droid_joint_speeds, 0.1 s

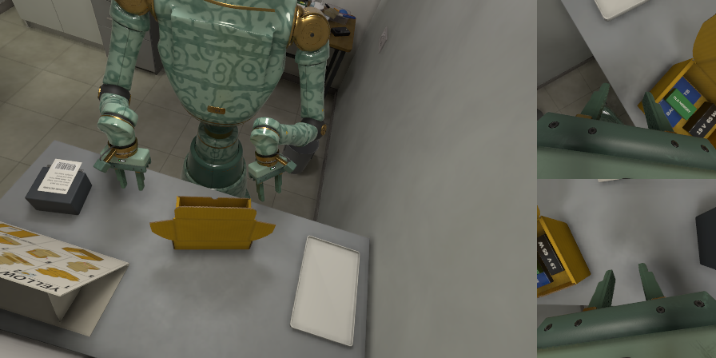R joints 21 16 -19 115 78 -143 86, 438 -195 119, 24 6 -97, -3 -100 -7, 39. L joints 19 21 -34 123 72 -158 140, 397 207 115, 33 25 -91, 60 -80 0, 54. Torso joints 435. Base. Camera 890 74 901, -56 13 -82, -5 98 19

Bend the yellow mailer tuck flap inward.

[0.01, -0.01, -0.01, -0.01, 0.00, -0.01, 0.02, 0.65, 0.00, 0.03, 0.00, 0.00, -0.01, 0.04, -0.02, 0.51, 0.000, -0.003, -0.016, 0.31]
